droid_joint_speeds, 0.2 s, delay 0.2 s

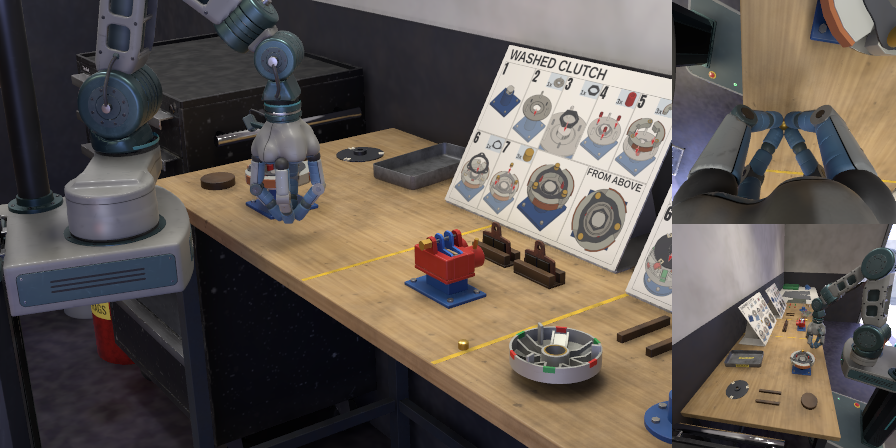R joints -76 101 4 134 0 42 -4, 347 48 53, 0 0 -100, 94 -35 0, 10, tips 0 -15 157, 15 0 156, 0 14 156, -14 0 156. Torso joints 586. Base. Camera 27 -1599 654, 22 91 -35, 97 -25 -5

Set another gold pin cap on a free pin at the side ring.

[-0.16, -0.35, -0.31, -0.37, -0.01, 0.66, -0.79, 1.00, 0.000, 0.000, 0.000, 0.000, 0.000, 0.000, 0.000, 0.000, 0.000, 0.000, 0.000, 0.000, -0.001, 0.000, 0.000, 0.00]
